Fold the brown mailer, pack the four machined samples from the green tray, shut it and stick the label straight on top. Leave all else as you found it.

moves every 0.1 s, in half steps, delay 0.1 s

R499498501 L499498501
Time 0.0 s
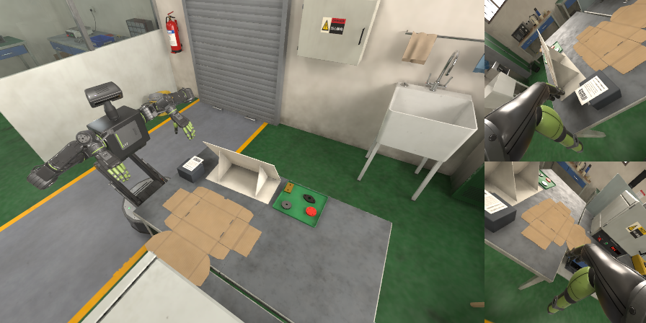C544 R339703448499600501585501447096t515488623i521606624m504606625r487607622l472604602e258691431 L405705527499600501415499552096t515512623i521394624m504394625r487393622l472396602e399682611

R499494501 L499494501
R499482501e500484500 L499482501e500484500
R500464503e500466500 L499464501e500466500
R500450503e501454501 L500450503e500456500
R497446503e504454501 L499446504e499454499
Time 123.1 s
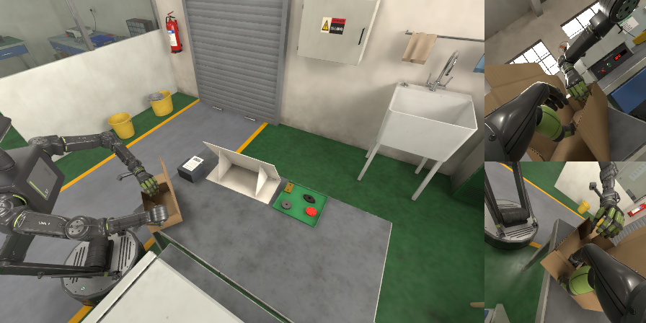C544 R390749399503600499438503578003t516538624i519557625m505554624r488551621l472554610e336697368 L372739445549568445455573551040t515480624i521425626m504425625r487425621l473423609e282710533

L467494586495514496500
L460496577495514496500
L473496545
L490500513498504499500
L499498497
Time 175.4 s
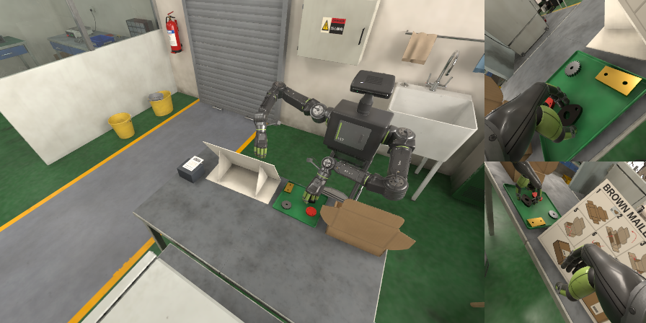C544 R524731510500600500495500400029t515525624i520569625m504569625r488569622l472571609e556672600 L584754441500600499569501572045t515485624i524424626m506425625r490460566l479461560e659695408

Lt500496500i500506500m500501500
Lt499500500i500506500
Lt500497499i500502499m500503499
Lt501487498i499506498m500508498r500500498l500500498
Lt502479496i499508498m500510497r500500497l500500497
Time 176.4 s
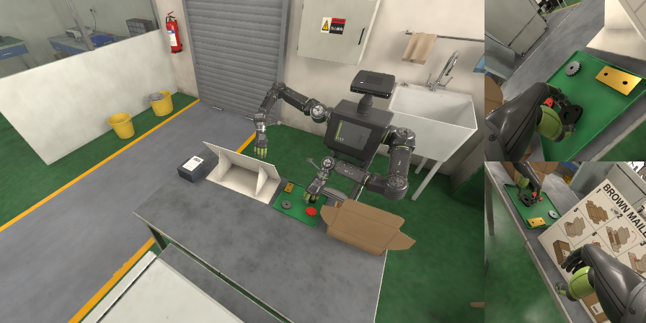C544 R524731510500600500495500400029t515525624i520569625m504569625r488569622l472571609e556672600 L584754441500600499569501572037t515482624i524431626m506429625r490460561l479460555e659695408

Ll500500498
Lr500500497l500500498
Ll500499498
Lr499499498
L503490501
L504464500
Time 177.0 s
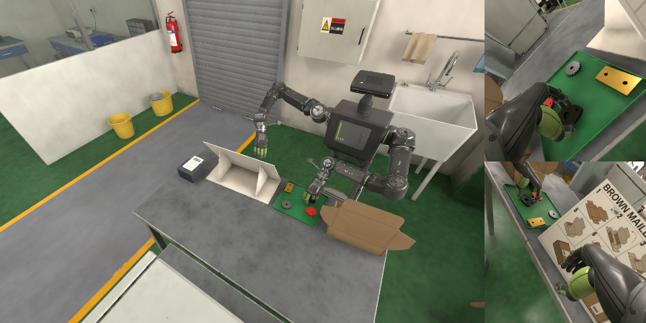C544 R524731510500600500495500400029t515525624i520569625m504569625r488569622l472571609e556672600 L585753441500600499569501572037t515482624i524431626m506429625r490459557l479460552e659695408

L503438498499498503500i498510497r500499499l500499499
L503422498t502477495i498511497m499511496
L503426501t502475494i498512497m499512496r500498499e500454496
L503454501t502473493i498513497m500513496l500499500e497468499
hold
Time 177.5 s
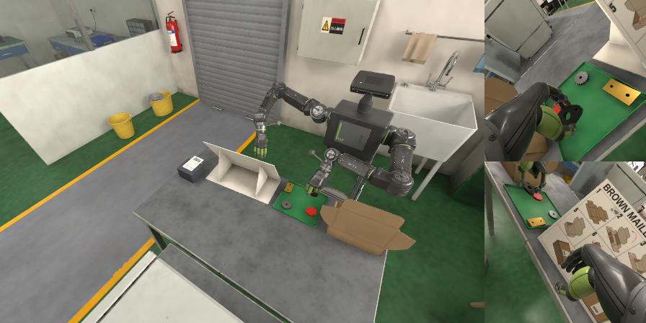C544 R524731510500600500495500400029t515525624i520569625m504569625r488569622l472571609e556672600 L585738441498600499569502573036t515482624i524431625m506429625r490458556l478459551e660688407

hold
Li499513496
hold
L503496501500502500500
L507478493500510500500
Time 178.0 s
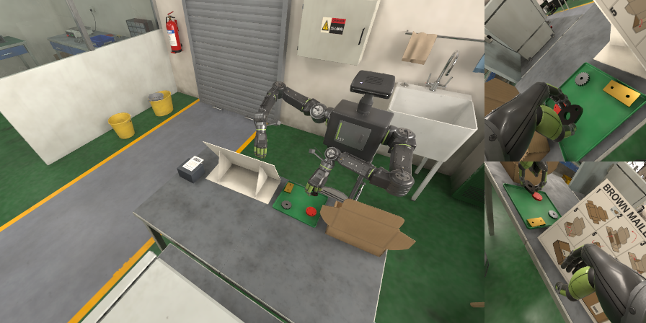C544 R524731510501600500495500400029t515525624i520569625m504569625r488569622l472571609e556672600 L585738441499600499569502572036t515481624i524431625m507429626r490457556l478458551e660686407

L514454480498522501500
L521454469497538499500
L525470461496554498500
L529484456496562498500
Re499500498 L530486453496564500500e590494478
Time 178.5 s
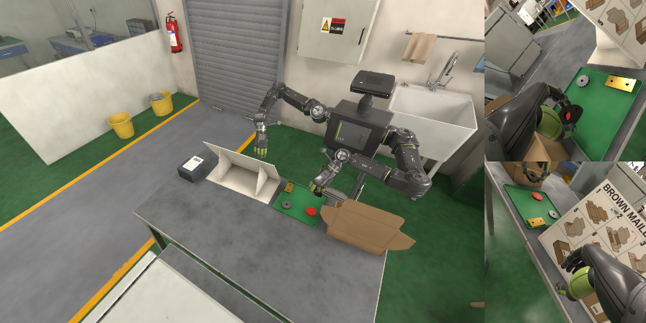C544 R525731510501600500495500400029t515525624i520569625m504569625r488569622l472571609e556672600 L590730432500600497591502541036t515481624i524431625m507429626r490457556l478458551e677683400

L529488452494566499500
L531488451494566499500
L531490451494564499500
L533490451494564499500
L543492441494552501500
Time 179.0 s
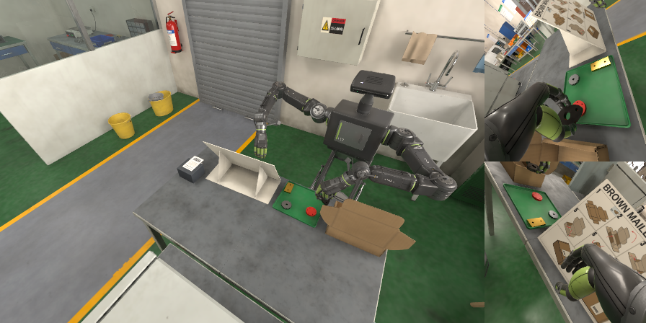C544 R524731510501600500495500400029t515525624i520569625m504569625r488569622l472571609e556672600 L596728420498600494599501488036t515481624i524431625m507429626r490457556l478458551e693682398

L558494422490534504500
L572498411489522505500
L578500410489516505500e576508510
L572512418489514505500e566508511
L559526428490512504500e551512511
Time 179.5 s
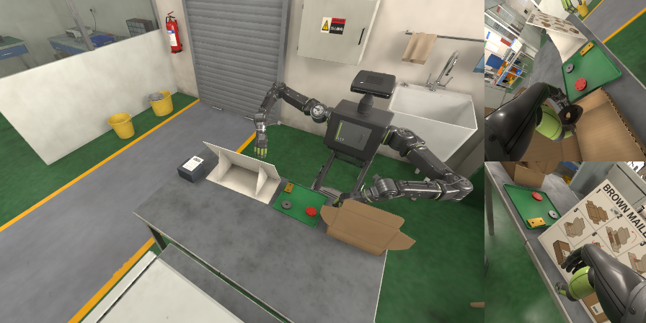C544 R525731510500600500495500400029t515525624i520569625m504569625r488569622l472571609e556672600 L613728398492599487592502462036t515481624i524431625m507429626r490457556l478458551e711685399

Re500500500 L540548454494508501500
L516568481
L502582496
L501590502
L501568502
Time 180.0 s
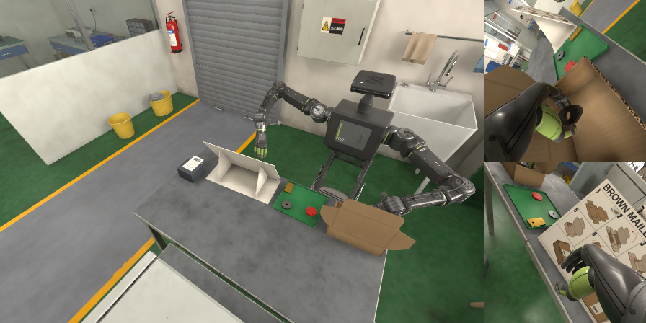C544 R524731510501600500495500400029t515525624i520569625m504569625r488569622l472571609e556672600 L619747390491598484590501457036t515481624i524431625m507429626r490457556l478458551e717693401

L501540502
L501516502
hold
hold
Lt503476494i498511497
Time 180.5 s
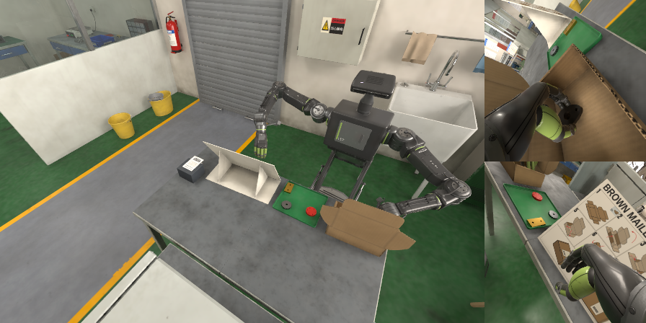C544 R525731510500600500495500400029t515525624i520569625m504569625r488569622l472571609e556672600 L619753390491598483590501457036t515481624i524431625m507429626r490457556l478458551e717695401

L502498499t501489498i499505499m500506498
Lt500501500i500499500m500499500
Lt499502500i500498500m500497500
Lt500504500i500496500m500495500
Lt500508500i500489500m500491500r500502502l500501501
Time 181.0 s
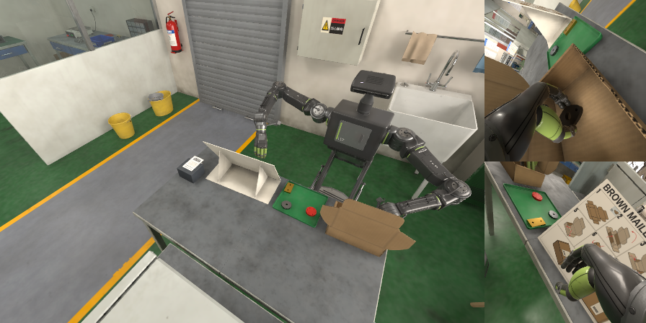C544 R525731510500600500495500400029t515525624i520569625m504569625r488569622l472571609e556672600 L619753390491598483590501457041t515484624i524429625m507427626r490457556l478458551e717695401

Lt500506500i500490500r500501504l501502505
Lt500502500r500503505l500501503
Lt500498500r500501506l501502505
Ll500501504
Li499500500r500499503l501501504
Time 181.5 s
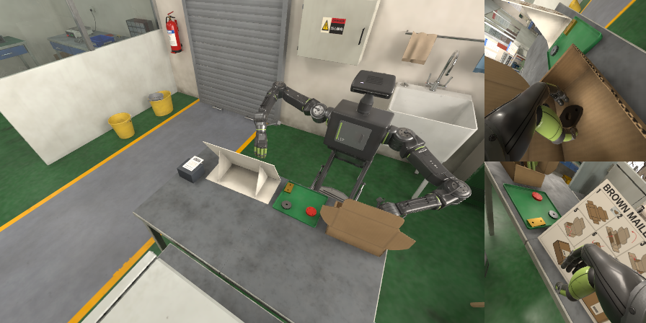C544 R525731510500600500495500400029t515525624i520569625m504569625r488569622l472571609e556672600 L619753390491598483590501457055t515488624i524419625m507418626r490460563l478461556e717695401

Lr500500502
Lr500500502
L501474502m500501500l500500501
L503438501
L503410501
L502400503
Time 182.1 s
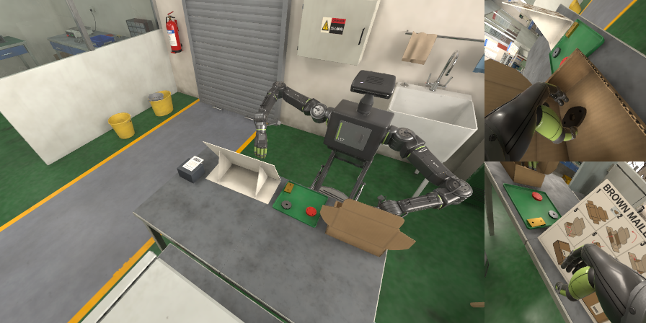C544 R525731510500600500495500400029t515525624i520569625m504569625r488569622l472571609e556672600 L619745390490598483590502457053t515487624i523419625m507419626r490460566l479461560e718692401

L484412524502496499500
L460434550506492499500e463468490
L442460573510490496500e445472487
L430482585510488494500
L427496592512488493500
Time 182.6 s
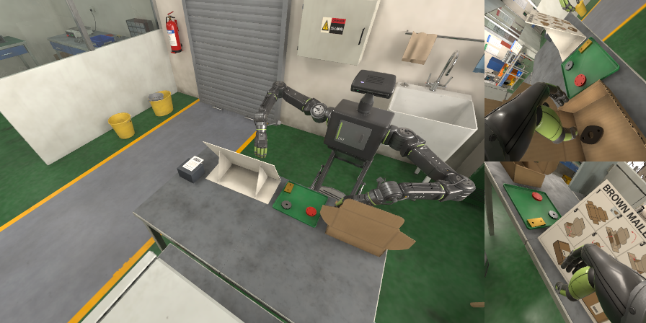C544 R525731510500600500495500400029t515525624i520569625m504569625r488569622l472571609e556672600 L612728400492599486593502462053t515487624i523419625m507419626r490460566l479461560e711685399

L425498593511488495500
L428504596510496496500e413492500
L428506601506504499500e407496505
L426508602506510501500e402502513
L426514602506512501500e404502519
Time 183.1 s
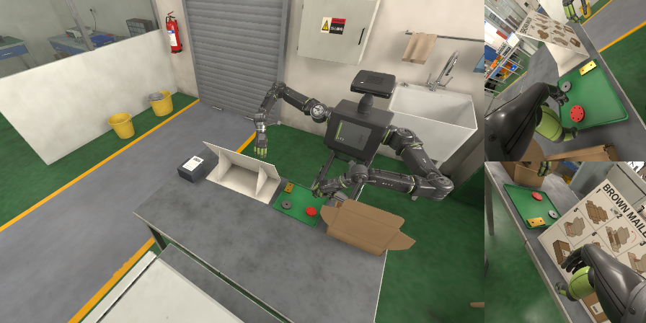C544 R524731510500600500495500400029t515525624i520569625m504569625r488569622l472571609e556671600 L592728425498600494595500467053t515487624i523419625m507419626r490460566l479461560e687683398

L427512599506510501500
L428510601504510500500
L436524591504510500500
L447540575503508501500
L469534545504506502500
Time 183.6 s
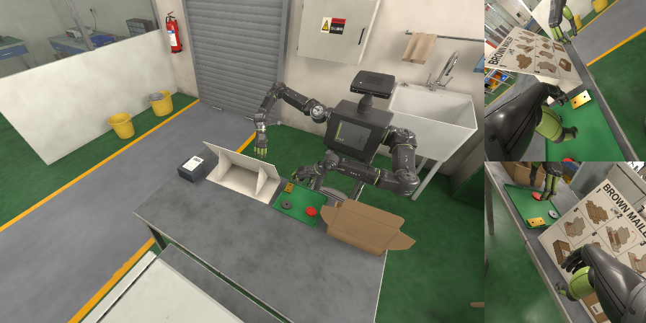C544 R524731510500600500495500400029t515525624i520569625m504569625r488569622l472571609e556672600 L572733452499600499591501458053t515487624i523419625m507419626r490460566l479461560e661685406

L490514518
hold
hold
hold
hold
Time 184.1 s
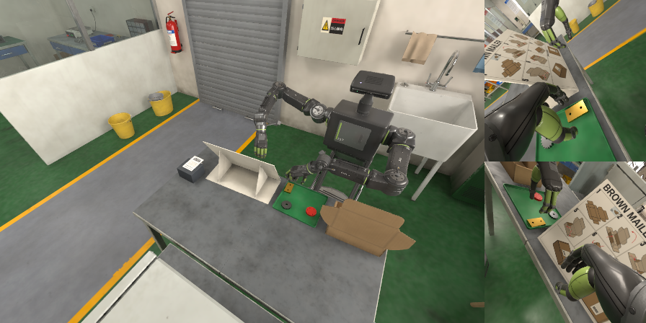C544 R525731510500600500495500400029t515525624i520569625m504569625r488569622l472571609e556672600 L567738458498600501590502456053t515487624i523419625m507419626r490460566l479461560e656689409

L504536491500502500500t500502500i500498500m500497500
L504570483500504500500e507536500
L505568485500504500500
L504544495
L503524501
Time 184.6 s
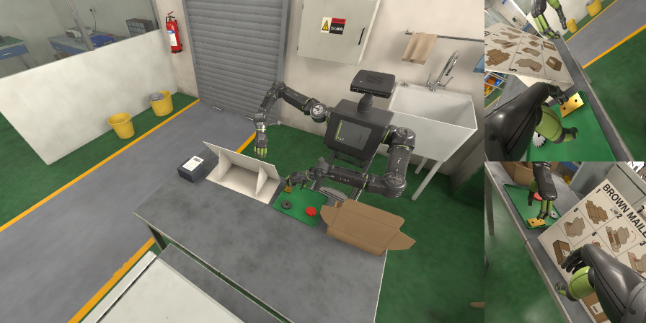C544 R524731510500600500495500400029t515525624i520569625m504569625r488569622l472571609e556671600 L568748456498600501589502454057t515489624i523417625m507417626r490460566l479461560e657694409

hold
L503496501
hold
hold
hold
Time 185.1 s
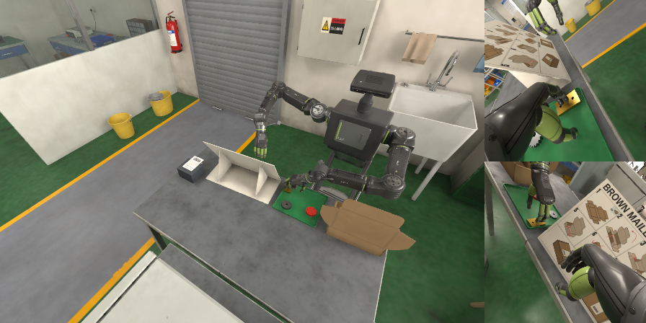C544 R524731510500600500495500400029t515525624i520569625m504569625r488569622l472571609e556671600 L568752456498600501589502454057t515489624i523417625m507416626r490460566l479461560e657696410

hold
L503502501
L503504501
L503504501
L502504499
Lm499500500
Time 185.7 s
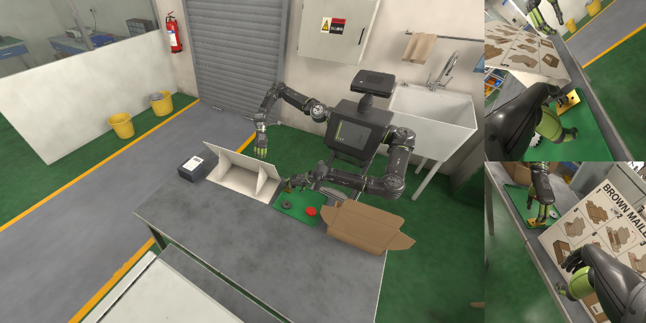C544 R525731510500600500495500400029t515525624i520569625m504569625r488569622l472571609e556671600 L568752456498600501589503454057t515489624i523417625m507417625r490460566l479461560e657697410

L505504497
L511504491m499499500
L514504484499500498500
L516504483
L517504482
L517506482
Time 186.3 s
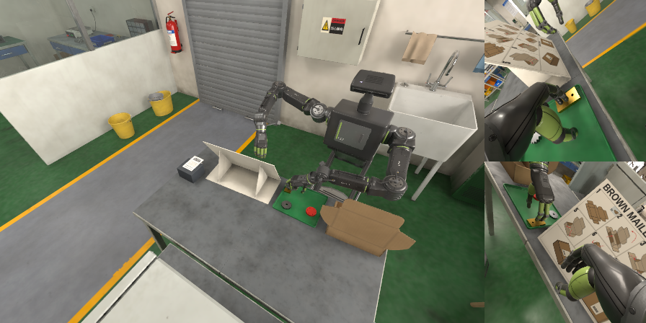C544 R524731510500600500495500400029t515525624i520569625m504569625r488569622l472571609e556671600 L569752454497600501588503453058t515489624i523416625m506415625r490460566l479461560e659697408

L517506485m500502501
L516506483
L513506487i501501500m500503501
L509506492i500501500m500504500
hold
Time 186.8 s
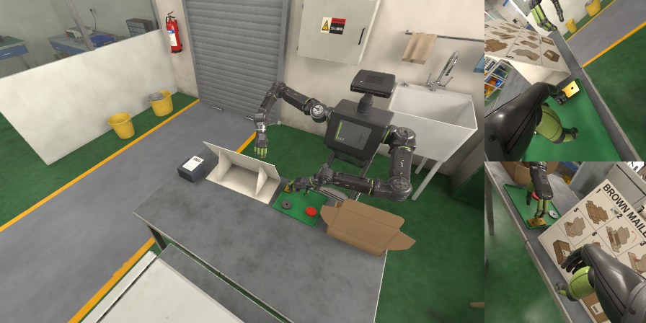C544 R525731510500600500495500400029t515525624i520569625m504569625r488569622l472571609e556671600 L572753450498600501588502453058t515489624i524417625m506416626r490460566l479461560e663697407

Lm500500499
L503496501m500499500
L501484502500498500500t500509500i500491500m500490500
L498462504500492500500
L494456509500476500500m500493500
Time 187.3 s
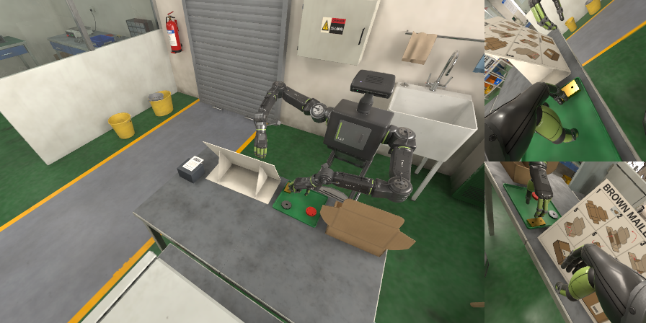C544 R524731510500600500495500400029t515525624i520569625m504569625r488569622l472571609e556671600 L572750450498600501590502456070t515496625i524410625m506410625r490460566l479461560e663695406

L490468513500454500500
L485482518500438500500
L484488519500432500500
L483490518500432500500
L483490518501432502500
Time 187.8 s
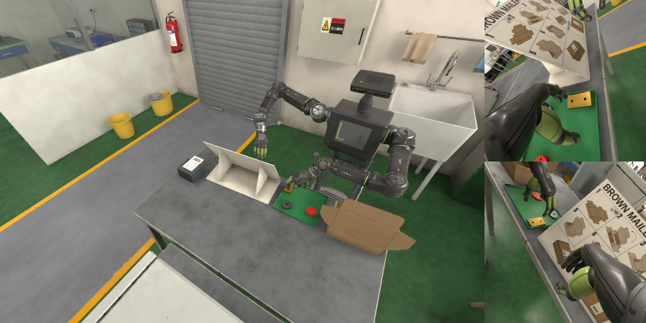C544 R524731510500600500495500400029t515525624i520569625m504569625r488569622l472571609e556671600 L568745454499600499600501508075t515498624i524408625m506408625r490460566l479461560e655692410

L482494516500432500500
L483498515500432500500e439498547
L485500514500430500500
L486504511498430501500
L486506511500432500500
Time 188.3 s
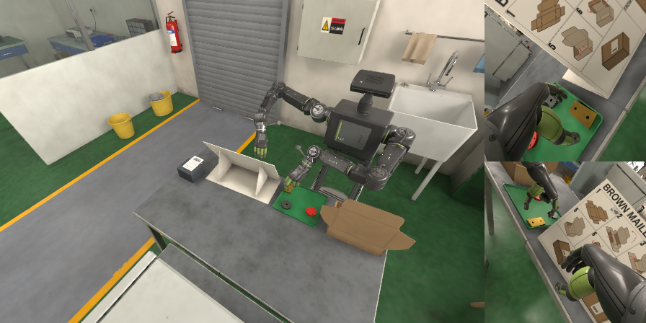C544 R524731510500600500495500400029t515525624i520569625m504569625r488569622l472571609e556671600 L563744458498600499579502561075t515498624i524408625m506408625r490460566l479461560e643693420

L486508508500432500500
L491506508500448500500
L498502504498476501500
L503498501498494501500
hold
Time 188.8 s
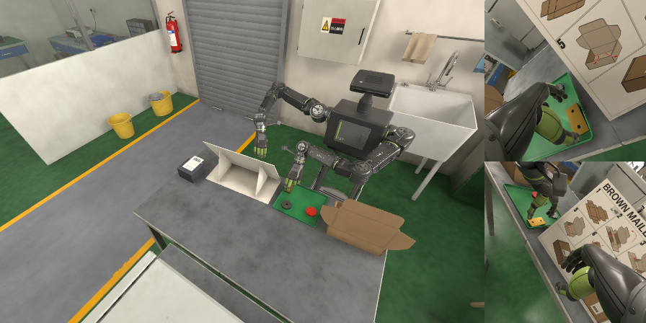C544 R524731510501600500495500400029t515525624i520569625m504569625r488569622l472571609e555671600 L560746459499600497547503588075t515498624i524408625m506408625r490460566l479461560e632697433

hold
L501514502e498500504
L501530502
L503530501
L503520501
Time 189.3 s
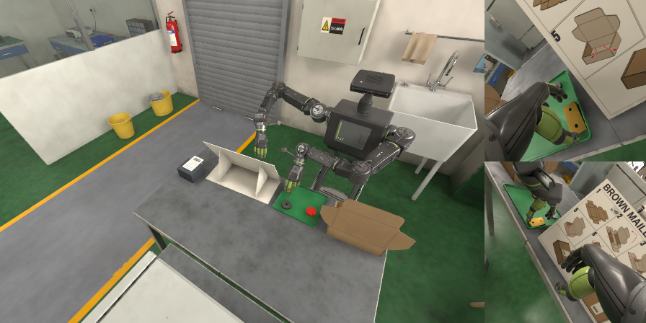C544 R524731510501600500495500400029t515525624i520569625m504569625r488569622l472571609e556671600 L560751460499600497547503588075t515498624i524408625m506408625r490460566l479461560e632698433

L504508500
L504504500
hold
Lt499499500
hold
hold
L504500500
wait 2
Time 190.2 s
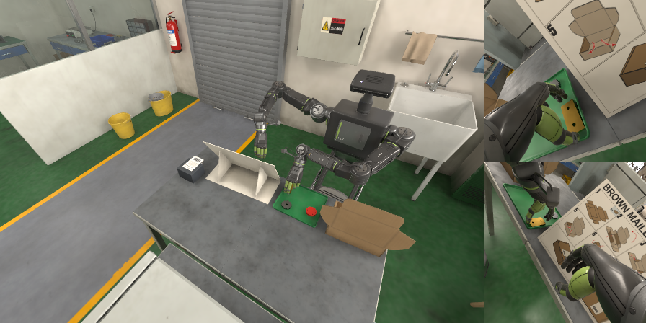C544 R524731510500600500495500400029t515525624i520569625m504569625r488569622l472571609e556671600 L561751460499600498547503588075t515498624i524408625m506408625r490460566l479461560e633699433

hold
L502500499
L501500497t499500500
L501500494
L500500493t499499500
L499500491
L498500489
L498498489500500500500
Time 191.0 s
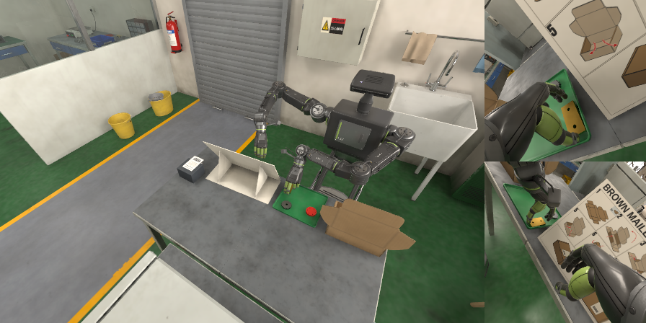C544 R524731510500600500495500400029t515525624i520569625m504569625r488569622l472571609e556671600 L560752458499600497547503588075t514498624i524408625m506408625r490460566l479461560e633699433

L495498489t501499500
L495498489
hold
hold
hold
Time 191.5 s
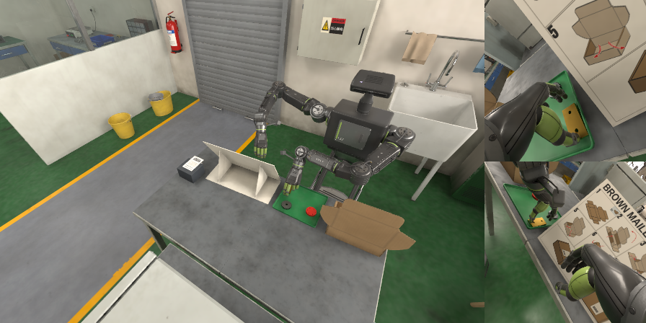C544 R524731510500600500495500400029t515525624i520569625m504569625r488569622l472571609e556671600 L559752456499600498547503588076t515499624i524408625m506408625r490460566l479461560e633699433

L507496503t501498501
L509496506t501497501
L510496513
L509498515t499500500
L507498512
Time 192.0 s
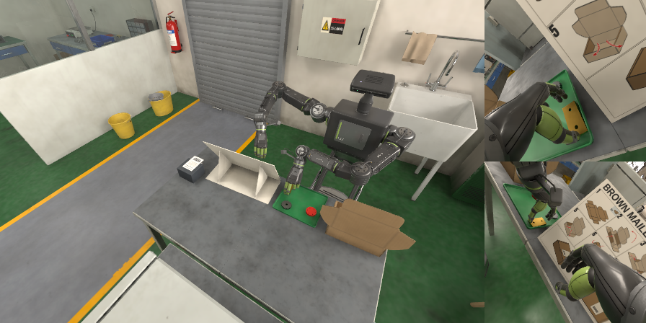C544 R524731510500600500495500400029t515525624i520569625m504569625r488569622l472571609e556671600 L560751458499600497547503588073t516496625i524408625m506408625r490460566l479461560e633699433

Lt499502499
hold
Lt500501500
hold
L503502501
L503504501
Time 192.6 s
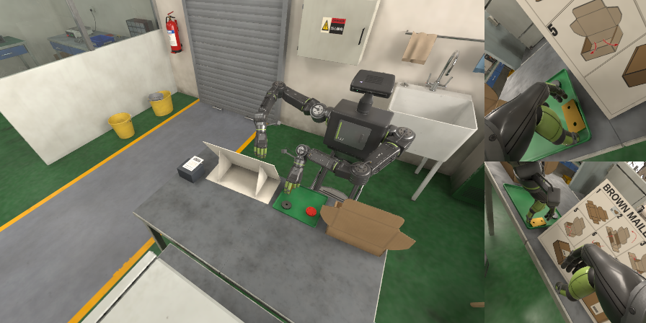C544 R524731510500600500495500400029t515525624i520569625m504569625r488569622l472571609e556671600 L560751459499600497547503588075t515499625i524408625m506408625r490460566l479461560e633699433

L502506499
L502506499
L503506501
L503506501
L503508501
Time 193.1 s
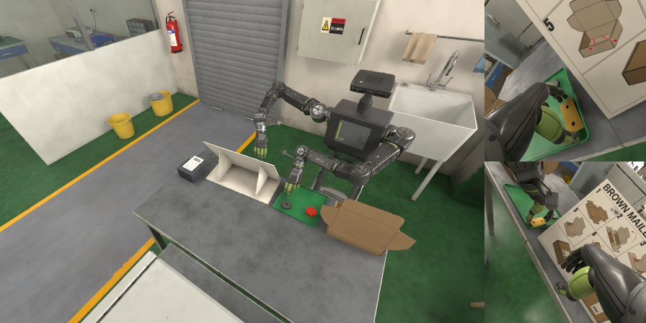C544 R524731510500600500495500400029t515525624i520569625m504569625r488569622l472571609e556671600 L560753459499600497547503588074t515498625i524408625m506408625r490460566l479461560e633700433

L503506501
L503498501
Lt501500499
hold
Lt501501499
hold
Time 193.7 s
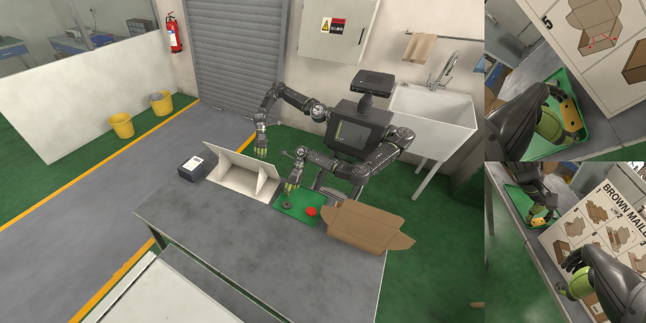C544 R524731510501600500495500400029t515525624i520569625m504569625r488569622l472571609e556671600 L560754459499600498547503588074t515497624i524408625m506408625r490460566l479461560e633700433

Lt500501500
Lt500498501i500505500m500505500
hold
L502498499501500502500i500505500m500505500
L501498497t500499500i500505500m500505500
L500500496t500501500i500505500m500505500
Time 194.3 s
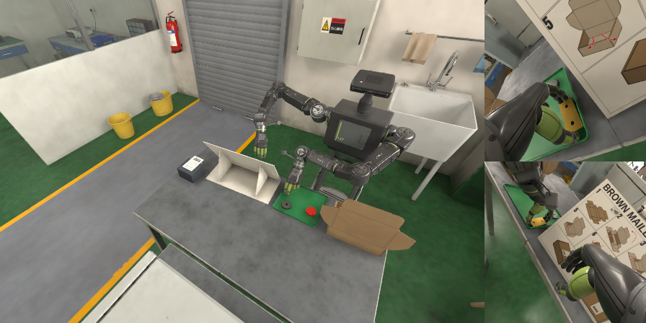C544 R524731510500600500495500400029t515525624i520569625m504569625r488569622l472571609e556671600 L560754459498600498547503588068t515497624i523414625m506414625r490460566l479461560e633701433

Li500501500m500505500
Lt501490500i500502500m500502499r500500499l500500499
Lt501477500i500507500m500506499r500500497l501500497
Lt502467497i499513499m500511498
Li499514499m500513498r500500497l501499497
L503494498t502469496i499516498m500515497r500500497l501500497
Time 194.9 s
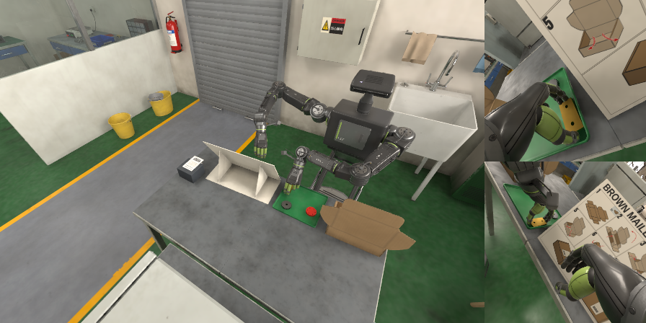C544 R524731510500600500495500400029t515525624i520569625m504569625r488569622l472571609e556671600 L560754459498600498547502588065t515496625i524416625m506416625r490460564l479461557e633701433

L506478494l500500498
L506458491r500500497l500500498
L510436487500500500500l500500498
L512432485502500499500r500499497l500499498
L508456490
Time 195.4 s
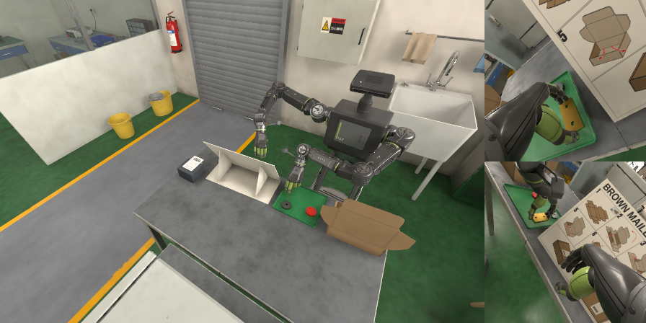C544 R524731510501600500495500400029t515525624i520569625m504569625r488569622l472571609e556671600 L561744456499600498547502588064t515495624i524416625m507416625r490460559l479460553e634696430

hold
Lr500499498l500499499
hold
L504486500500502500500
L514452492500506500500r499499499l500499499e507460484
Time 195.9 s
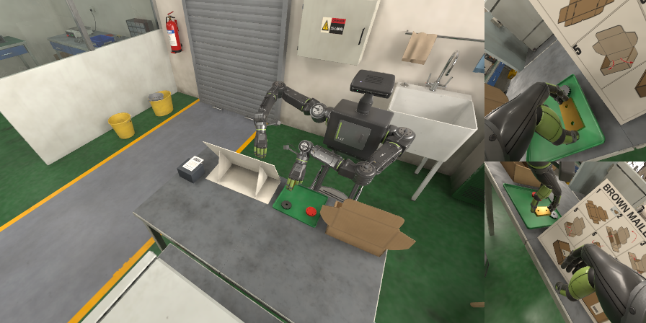C544 R524731510501600500495500400029t515525624i520569625m504569625r488569622l472571609e556671600 L562741455499600499547502588064t515495624i524416625m507416625r490458557l478459552e635695429

L522430479498516501500e521444466
L536446464497536499500e551464441
L550472451497554499500e576484425
L559488443496562498500e597492417
Re500504500 L559488440496564498500e607494422
